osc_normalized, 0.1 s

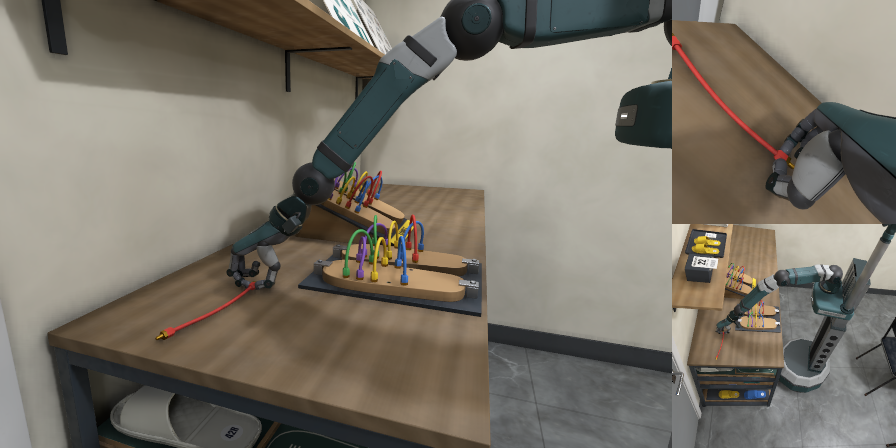R 707 284 -4, -3 9 -100, 97 26 -1, 2, tips 18 32 106, 19 55 108, 6 44 70. Base. Camera 219 822 307, 48 -84 -25, -87 -50 1

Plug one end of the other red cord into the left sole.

[0.000, 0.000, 0.000, 0.000, 0.000, 0.000, 1.00, 0.000, 0.000, 0.000, 0.000, 0.000, 0.000, 0.000, 0.001, -0.011, 0.000, 0.000, 0.000]
